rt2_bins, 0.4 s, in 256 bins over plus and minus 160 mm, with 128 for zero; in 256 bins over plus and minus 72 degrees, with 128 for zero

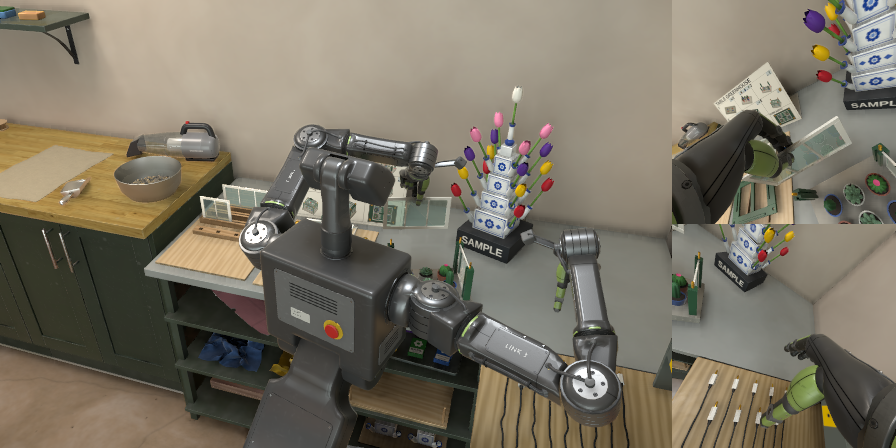R 333 -420 254, 0 0 -100, 100 0 0, 96, tips 15 -12 123, 21 106 124, 4 106 125, -13 107 122, -28 104 102. L 516 39 274, 6 4 -100, -83 -55 -7, 0, tips 15 -39 124, 24 -53 126, 7 -53 125, -10 -43 56, -22 -42 51. Base. Camera -782 -531 1065, 71 47 -53, 54 -84 -1

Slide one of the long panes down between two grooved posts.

0 128 128 128 128 128 128 0 128 128 128 128 128 128 128 128 128 128 128 128 128 128 128 123 101 120 128 127 130 255 128 128 128 128 128 128 128 128 128 128 128 128 128 128 128 128 128 128
